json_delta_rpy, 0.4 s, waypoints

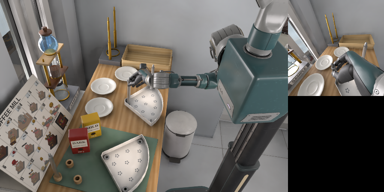R 384 -410 162, 72 -15 -68, -20 -98 0, 7, tips 14 35 123, 23 57 127, 3 58 126, -13 50 122, -28 52 110. Base. Camera 464 563 993, -12 -72 -69, -99 11 5

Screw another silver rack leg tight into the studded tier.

{"arm": {"position": {"x": -3.4, "y": -1.1, "z": -6.0}, "rotation": {"roll": 0.1, "pitch": 0.6, "yaw": -10.2}, "grip": 0.00, "thumb": {"thumb_x": 6.2, "thumb_y": 35.7, "thumb_z": -18.4}, "index": {"index_x": -3.6, "index_y": -27.9, "index_z": -14.1}, "middle": {"middle_x": 1.0, "middle_y": -13.7, "middle_z": -6.4}, "ring": {"ring_x": 0.0, "ring_y": -0.1, "ring_z": 0.0}, "little": {"little_x": 0.1, "little_y": 0.0, "little_z": 0.0}}, "base": {"forward": -0.1, "left": 0.0, "turn_left": 0.0}}
